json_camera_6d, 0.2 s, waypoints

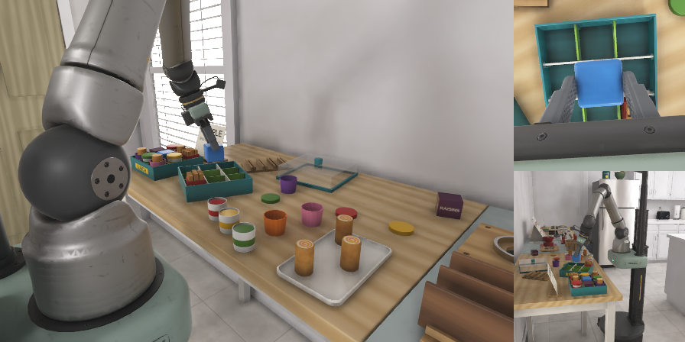R -127 -79 894, 34 85 41, 34 29 -89, 50. Base. Camera 339, -1 -95 -31
{"arm": {"position": [-0.127, -0.079, 0.894], "rotation": [0.876, -0.442, 0.192, 0.343, 0.292, -0.893], "gripper": 0.050}, "base": [0.000, 0.000, 0.000]}

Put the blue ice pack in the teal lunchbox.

{"arm": {"position": [-0.133, -0.075, 0.897], "rotation": [0.882, -0.432, 0.190, 0.337, 0.296, -0.894], "gripper": 0.047}, "base": [0.000, 0.000, 0.000]}
